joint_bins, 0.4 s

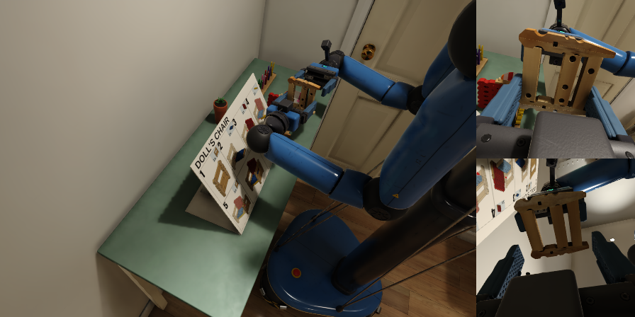R joints 10 -8 99 95 -101 101, 377 -46 269, -2 100 9, -99 -3 15, 94. L joints 4 -11 105 85 -93 -78, 373 13 244, 2 -100 -9, -99 -3 15, 83. Torso joints 839. Base. Camera 151 667 784, 34 -52 -79, -79 -61 6

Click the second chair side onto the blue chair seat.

106 127 131 127 150 128 255 128 128 128 128 128 128 199 128 128 128 128
